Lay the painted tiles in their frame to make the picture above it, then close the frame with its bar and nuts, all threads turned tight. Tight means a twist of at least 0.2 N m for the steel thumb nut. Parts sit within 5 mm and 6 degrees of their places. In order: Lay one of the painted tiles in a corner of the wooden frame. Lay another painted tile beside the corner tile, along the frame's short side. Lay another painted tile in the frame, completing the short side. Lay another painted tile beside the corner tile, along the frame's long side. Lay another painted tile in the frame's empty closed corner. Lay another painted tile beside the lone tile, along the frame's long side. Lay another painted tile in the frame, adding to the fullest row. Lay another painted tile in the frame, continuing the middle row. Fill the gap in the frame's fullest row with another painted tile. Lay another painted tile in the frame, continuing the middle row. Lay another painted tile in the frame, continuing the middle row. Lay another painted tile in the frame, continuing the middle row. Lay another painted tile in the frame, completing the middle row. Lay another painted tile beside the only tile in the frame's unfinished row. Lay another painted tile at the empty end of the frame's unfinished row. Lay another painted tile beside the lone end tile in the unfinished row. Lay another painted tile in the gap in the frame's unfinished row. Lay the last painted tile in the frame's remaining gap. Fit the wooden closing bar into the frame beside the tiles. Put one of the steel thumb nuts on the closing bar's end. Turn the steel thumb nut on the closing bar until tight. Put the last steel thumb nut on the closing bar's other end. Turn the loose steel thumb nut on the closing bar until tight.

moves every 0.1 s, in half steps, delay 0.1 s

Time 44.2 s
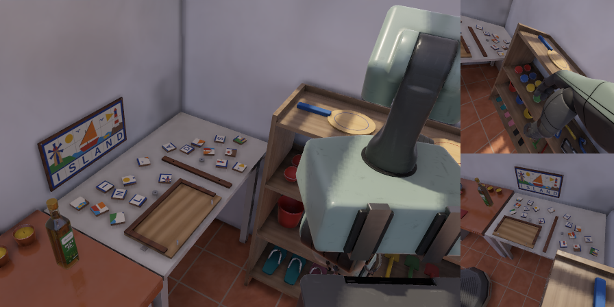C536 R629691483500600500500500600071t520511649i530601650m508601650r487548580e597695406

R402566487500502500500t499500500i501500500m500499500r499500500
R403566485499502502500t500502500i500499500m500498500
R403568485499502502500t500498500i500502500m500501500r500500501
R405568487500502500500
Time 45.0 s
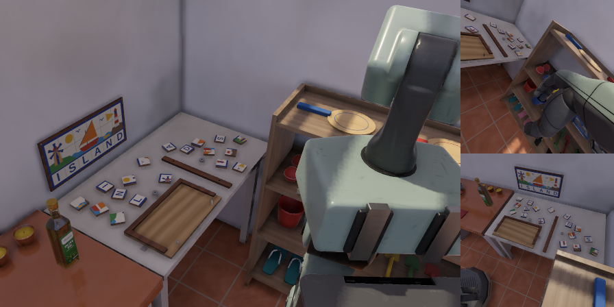C536 R586720477501600500505500600067t519513649i530599650m508599650r487548580e567712380

R404568488502502501500
R402568487502502501500
R403566485502502501500
R403566485500504500500
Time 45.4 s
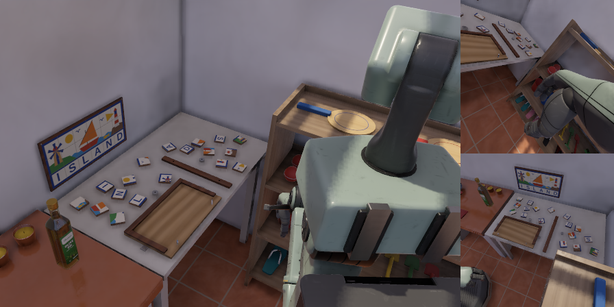C536 R564735474501600500507500600067t519513649i530599650m508599650r487548580e560715366

R402568487
R402570487500502503500
R405568487500502503500
R408568486502502501500
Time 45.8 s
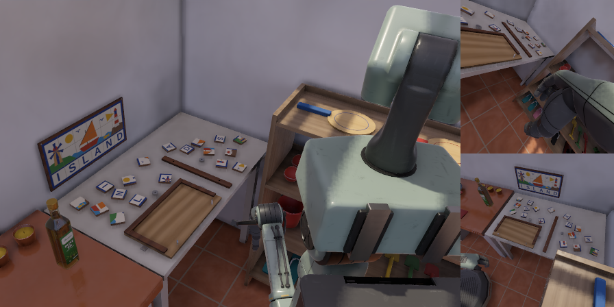C536 R542750471501600500509500600067t519513649i530599650m508599650r487548580e560715359

R412566487502502501500
R428556490
R448542494499502502500
R470526496
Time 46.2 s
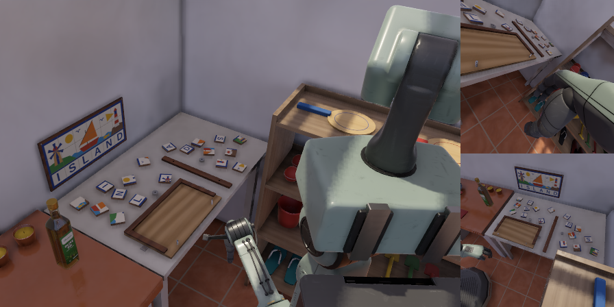C536 R524765468501600500511500599067t519513649i530599650m508599650r487548580e560715359

R486512499
hold
hold
hold
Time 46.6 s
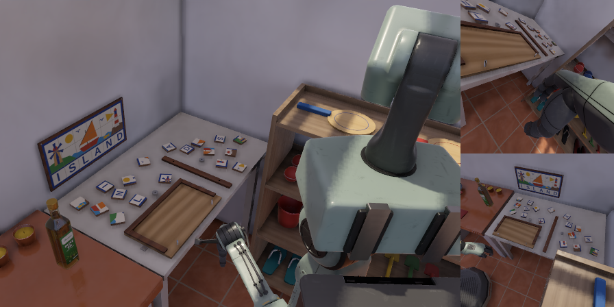C536 R519768467501600500511500599067t519513649i530599650m508599650r487548580e559715361

R500500500
hold
B503500500
B508500500
B514500499
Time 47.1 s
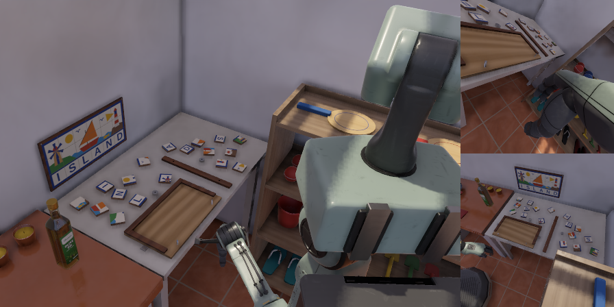C536 R519768468500600500511500599067t519513649i530599650m508599650r487548580e559715361

B520500498
B526500497
B531500497
B536500497
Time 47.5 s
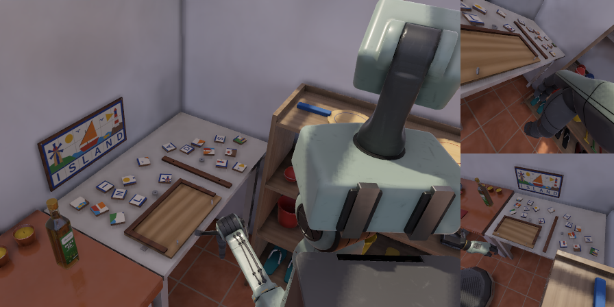C536 R519768478501600500511500599067t519513649i530599650m508599650r487548580e559715369

B541500497
B545500498
B549500498
B553499498
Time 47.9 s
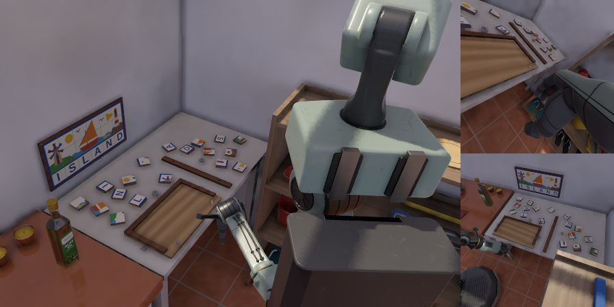C536 R518768497500600500511500599067t519513649i530599650m508599650r487548580e558715387

B556499498
B558500500
B561500501
B562500499
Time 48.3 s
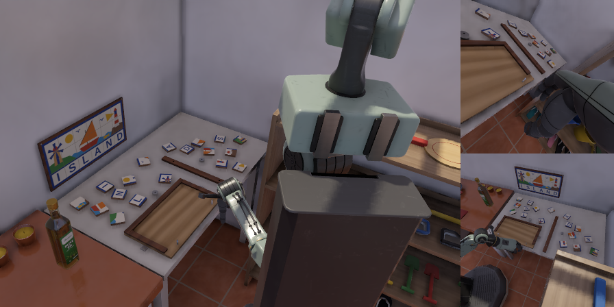C536 R518768522500600500512500599067t519513649i530599650m508599650r487548580e557715412

B564499499
B564500499
B564500501
B564500500
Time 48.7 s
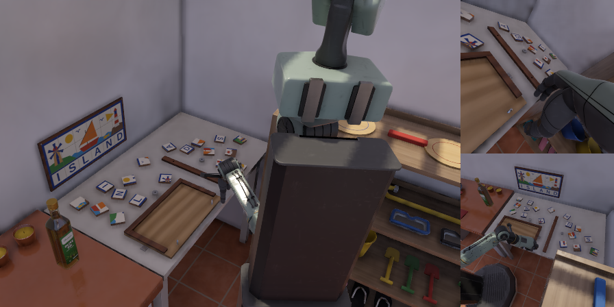C536 R518768551500600500512500599067t519513649i530599650m508599650r487548580e557715440

B563500499
B561500499
B559500499
B557500499
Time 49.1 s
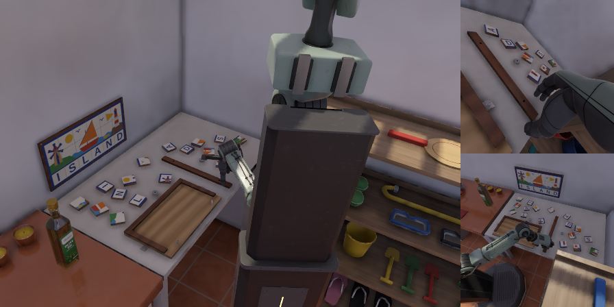C536 R517768579501600500512500599067t519513649i530599650m508599650r487548580e556715468

B554500499
B550500499
B546500500
B542500500
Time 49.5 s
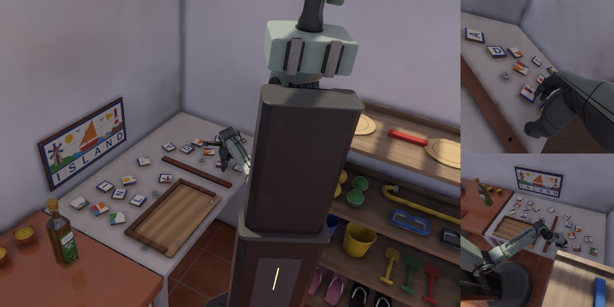C536 R517768602500600499512501599067t519513649i530599650m508599650r487548580e555715492

B538500500
B533500500
B527500500
B521500499
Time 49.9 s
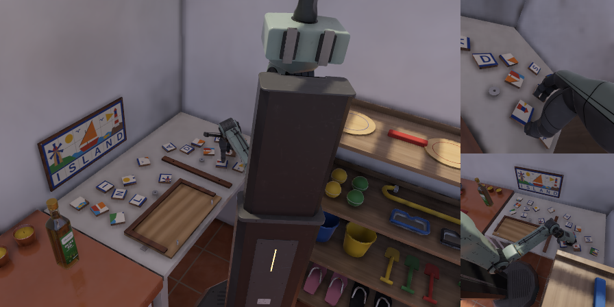C536 R517768618500600499512501599067t519513649i530599650m508599650r487548580e555715509

B516500499
B511500500
hold
hold
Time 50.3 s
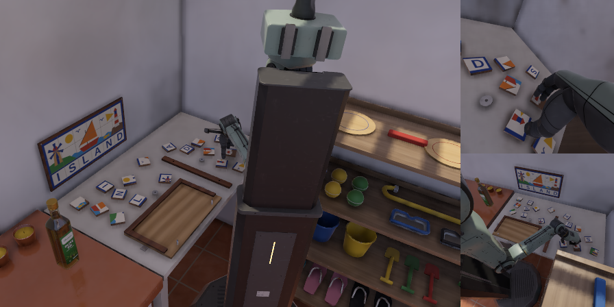C536 R517768625500600499513501599067t519513649i530599650m508599650r487548580e555715517

hold
hold
hold
hold
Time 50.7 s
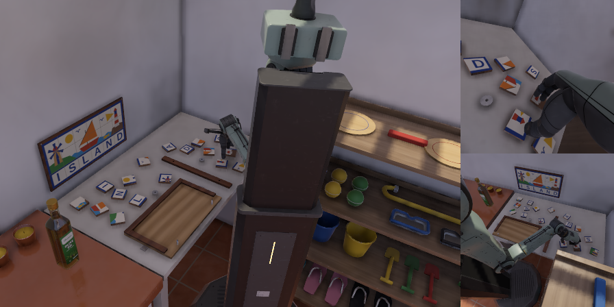C536 R517768624500600500513500599067t519513649i530599650m508599650r487548580e555715517

R492508481
R488514461
R489514460
R493510471
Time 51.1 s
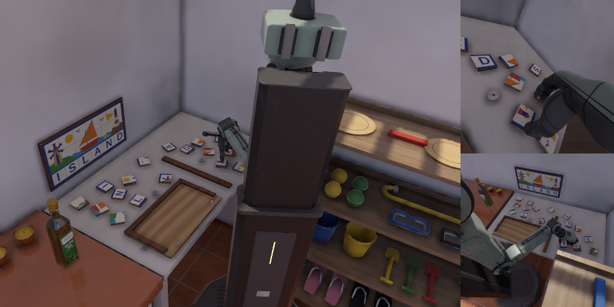C536 R515770619501600500513500599067t519513649i530599650m508599650r487548580e556715514

R496506486
hold
hold
hold
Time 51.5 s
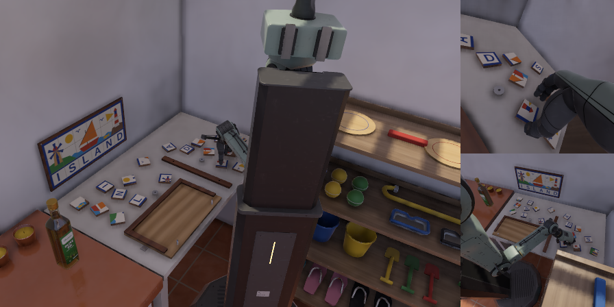C536 R514771616501600500513500599067t519513649i530599650m508599650r487548580e558715511

hold
R500510503
R502520504500498503500
R502526504
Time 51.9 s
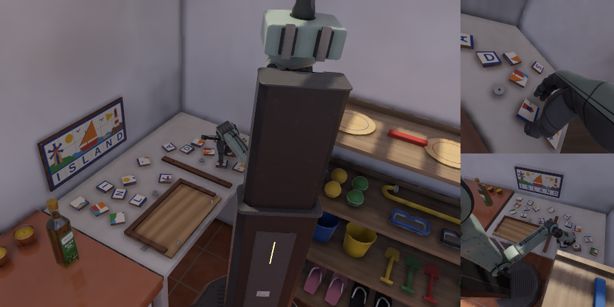C536 R514773617500600500512500599067t519513649i530599650m508599650r487548580e558715512

R500528503
R500526503
R500524500t500502500i500498500m500498500
R501518498t500505500i500495500m500495500
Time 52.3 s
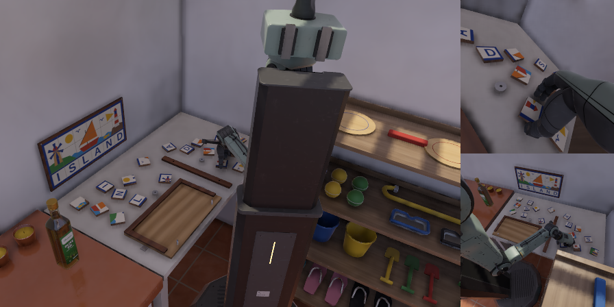C536 R514779617499600500512500599067t519513649i530599650m508599650r487548580e557715512

R501510498
R500506500t500504500i500495500m500495500
Rt500504500i500495500m500495500
Rt500504500i500495500m500495500
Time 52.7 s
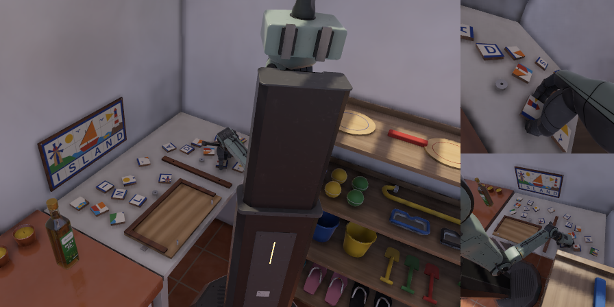C536 R514781617499600500512500599057t520518649i530594650m508594650r487548580e557715512

Rt500504500i500495500m500495500
Rt500502500i500499500m500499500
Rt501507499i500497499m500498499r500500497
Rt501513498i500495499m500496498r500500496
Rt501513498m500494498
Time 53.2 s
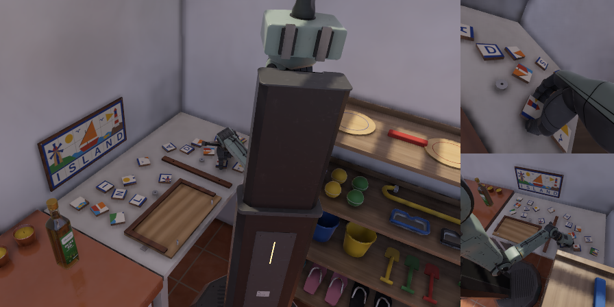C536 R514781617499600500512500599053t520519649i531591650m508591650r487549578e557715512

Rt501513498i499493499m500493499r500500496
hold
R500498500r500500497
R500490500r500501497
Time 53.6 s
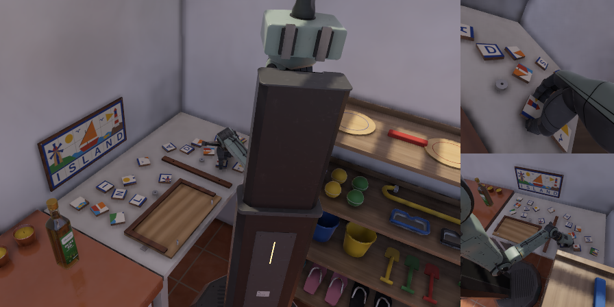C536 R514781617499600500512500599051t520520649i530591650m508591650r487549574e557715512

R500476500
R498460499500498500500t500513498r500501497
R495448496500494500500
R490446490500484500500r500501497
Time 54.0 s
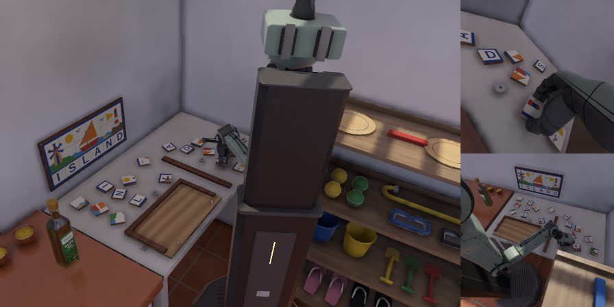C536 R514774617499600500511500599051t520521649i530591650m508591650r487550570e558715511

R486454483500472500500
R479470475500460500500
R473486467500450500500r500501499
R468496463500444500500
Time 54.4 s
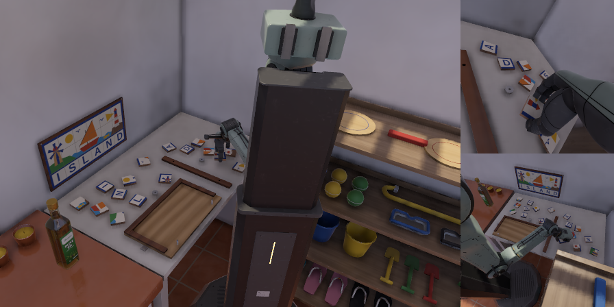C536 R510766612500600500486500599051t520521649i530591650m508591650r487551568e560715508

R466500462500440500500
R465500461499440502500
R465500461499440502500
R466500462499440502500
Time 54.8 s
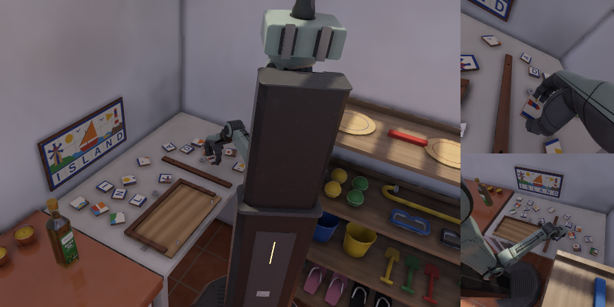C536 R503766604500600500444500583051t520521649i530591650m508591650r487551568e561714504

R466500462499440502500
R466500462499440502500
R465500461499440502500
R465500461499440502500
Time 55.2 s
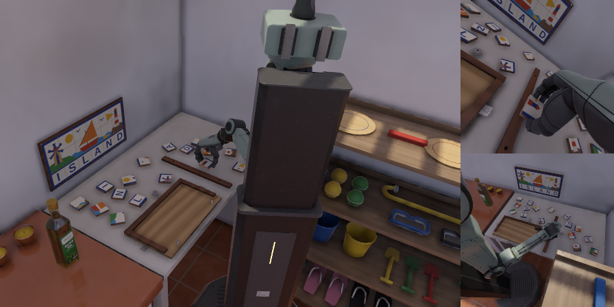C536 R495766595500600501413500549051t520521649i530591650m508591650r487551568e560714506

R465502461499440502500
R466500462499440502500
R466500462497440500500
R465500461497440500500
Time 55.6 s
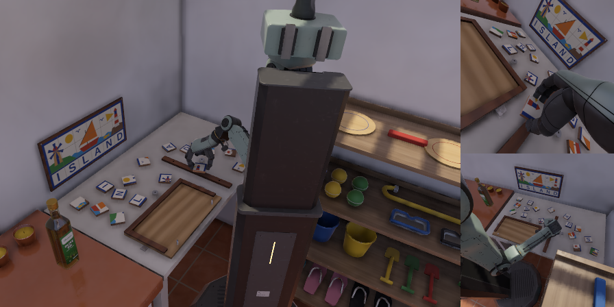C536 R488766586499600501400499505051t520521649i530591650m508591650r487551568e557715512

R465500461497440500500
R465500461498440499500
R465500461498440499500
R466502459497440500500
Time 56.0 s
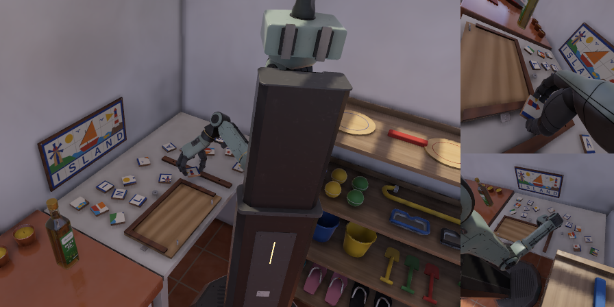C536 R480766578500600501408500460051t520521649i530591650m508591650r487551568e552715521

R466502462497442500500
R468504463498444499500
R470506465500446500500
R474506471499456502500
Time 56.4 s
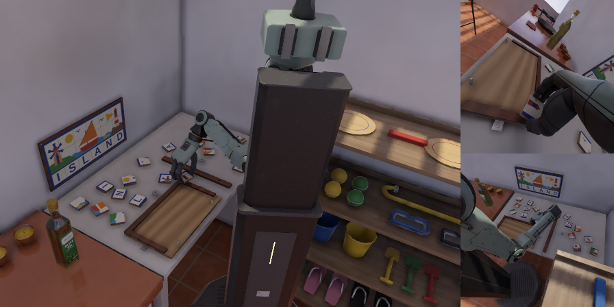C536 R473767569500600501435500424051t520521649i530591650m508591650r487551568e545713529

R481504479497468500500
R489502488498480499500
R495502493500490500500
hold
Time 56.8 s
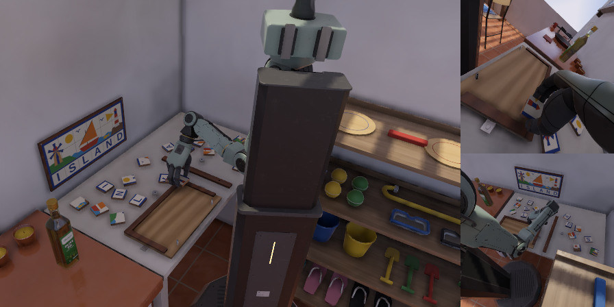C536 R469767565500600500453500412051t520521649i530591650m508591650r487551568e539712533

hold
hold
B497500499
B488500499
B481500500
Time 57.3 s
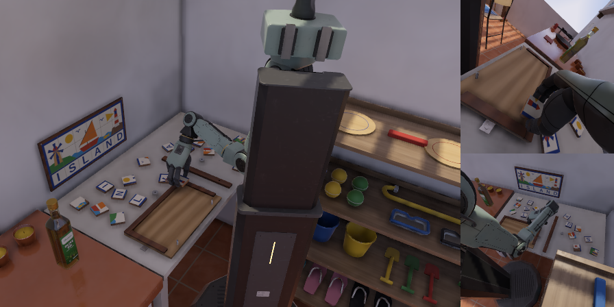C536 R469768565499600500453500412051t520521649i530591650m508591650r487551568e539712532

B482500500
hold
hold
hold
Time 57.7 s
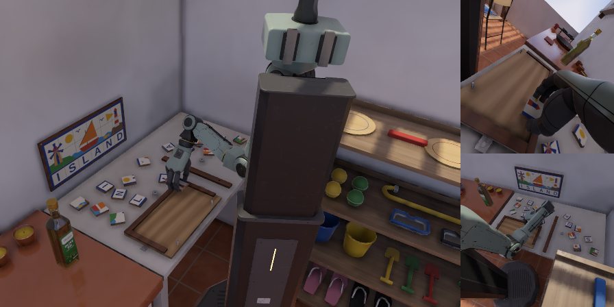C536 R469767557499600501453500412051t520521649i530591650m508591650r487551568e539712526

hold
hold
hold
hold
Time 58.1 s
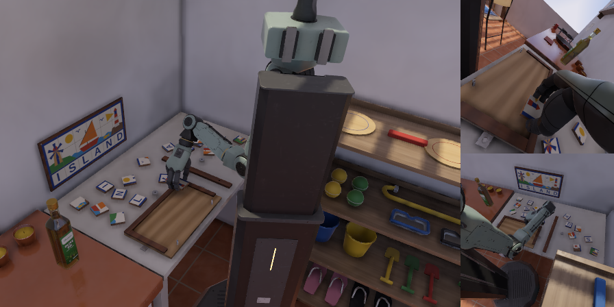C536 R469768559499600500453499412051t520521649i530591650m508591650r487551568e539712526

hold
R499510504
R500518503
R500516500
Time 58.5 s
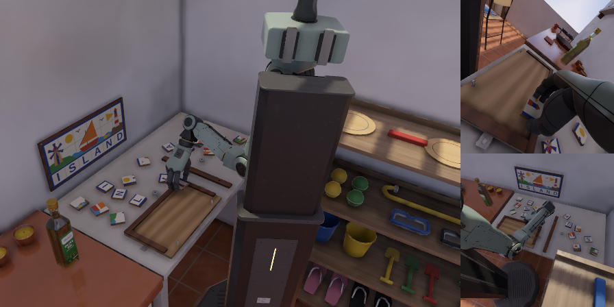C536 R469769559499600500453499412051t520521649i530591650m508591650r487551568e539712526

R500510500
R500506503
hold
hold
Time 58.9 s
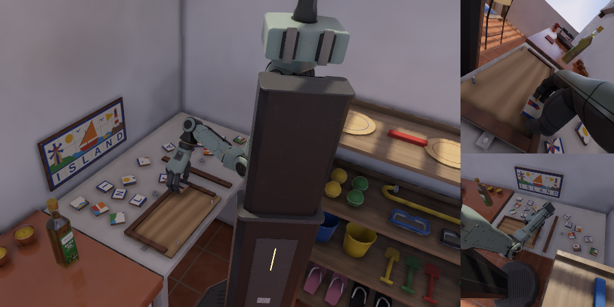C536 R469771559499600500453500412051t520521649i530591650m508591650r487551568e538712527

hold
hold
R501508496500500497500
R501518496
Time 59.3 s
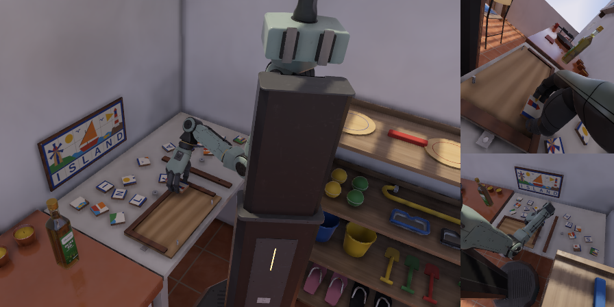C536 R469771559499600500453500412051t520521649i530591650m508591650r487551568e538712527

R500520497
R501514498
R500514500
R499516502t500509499i500495500m500494499
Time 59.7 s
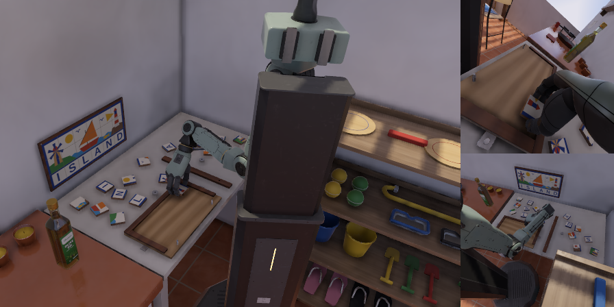C536 R469775558501600500453500412051t520521649i530591650m508591650r487551568e538712527

R496510502t500503500i500498500m500498500
R497506500t500499500i500501500m500501500
hold
R500498500503500500500i500501500m500501500
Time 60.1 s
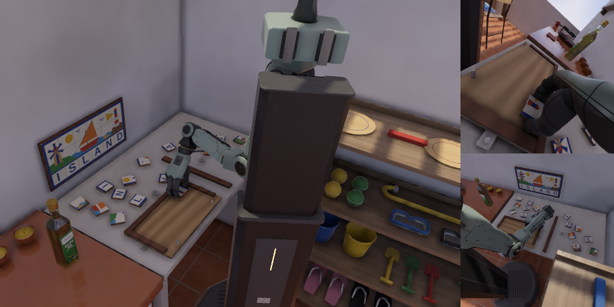C536 R469778559501600500453500412053t520519649i531591650m508591650r487551568e538711527

R498492499512500495500t500499500i500501500m500502500
R497488497522500489500t500497500i500503500m500503500
R500490500523500488500t500496500i500504500m500504500
R503492505519500490500t500498500r500499503
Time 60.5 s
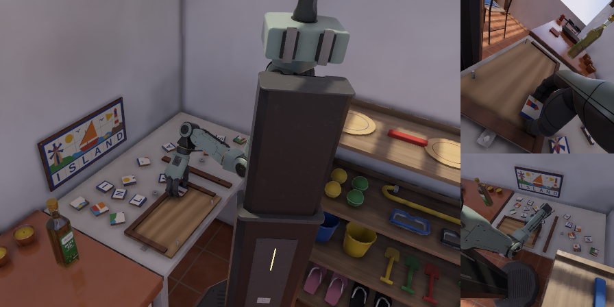C536 R469776559505600508453510412057t520518649i531593650m508594650r487551568e538712525

R509494515511500493500t500499500r500498506
R512498523505500497500
R511500522
R509500515
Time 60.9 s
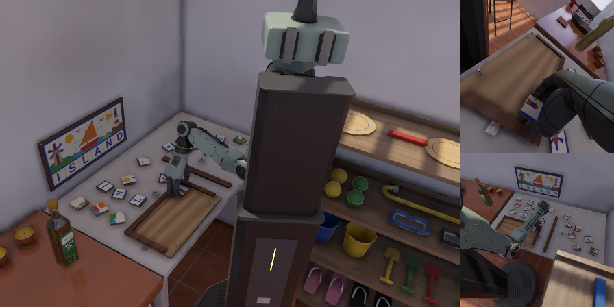C536 R470775562510598518454521413062t520515649i531597650m508597650r487550573e538712524

R505500509
R502500507
R502500504
hold
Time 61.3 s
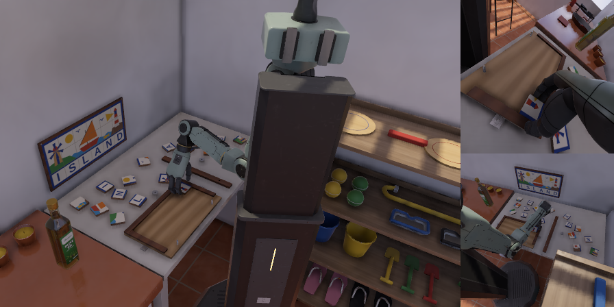C536 R472775565510598518454521414062t520515649i531597650m508597650r487549573e538712525

hold
hold
Ri500499500
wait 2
R498500496i500498500
R496498492t500498500i500501500m500501500r500499502
R496492492m500502500r500499504
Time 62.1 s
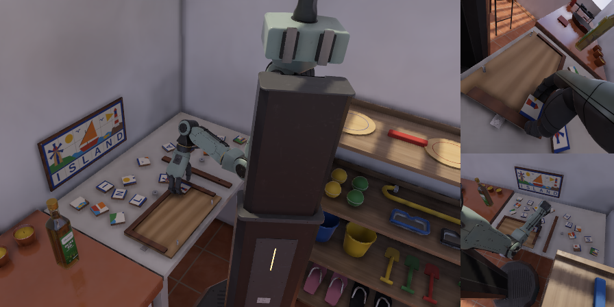C536 R472775564510598518454521414062t520515649i531596650m508597650r487549574e538712525

R500484497i500503500r500499505
R500476503496502502500
R504470508492506504500r500500502
R513468519489516507500r500500501
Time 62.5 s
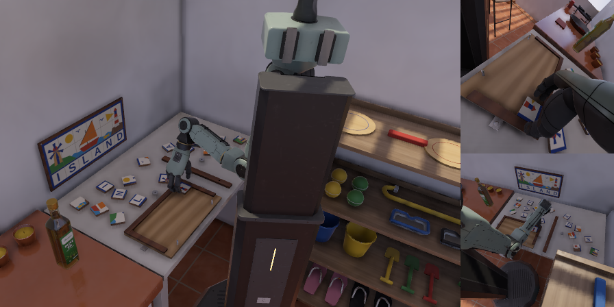C536 R471771564509598516453519414066t519514649i531599650m508599650r487548579e538712525

R521470531487528510500
R530482543485540511500
R537492553487550510500
R541498557490558510500
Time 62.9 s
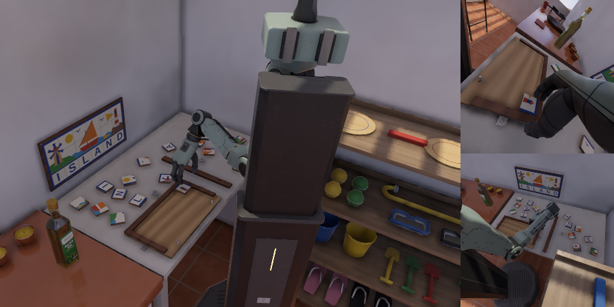C536 R476766571504600505432506427067t519513649i531599650m508599650r487548579e542712526

R543500558495560509500
R541500560499560504500
R540502559501560498500
R540500559501560498500
